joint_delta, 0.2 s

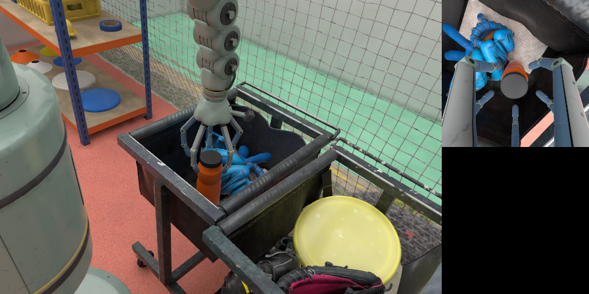R joints -15 25 14 20 -17 9 -153, 507 -5 586, 0 0 -100, -91 41 0, 103, tips 0 -58 191, 54 -18 191, 34 46 191, -34 47 191, -56 -18 191. Torso joints 55. Camera -11 -498 1190, 59 52 -62, 71 -70 8

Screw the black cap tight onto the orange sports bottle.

R496501500498506502498501t500500500i500500500m500500500r500501500l502500500
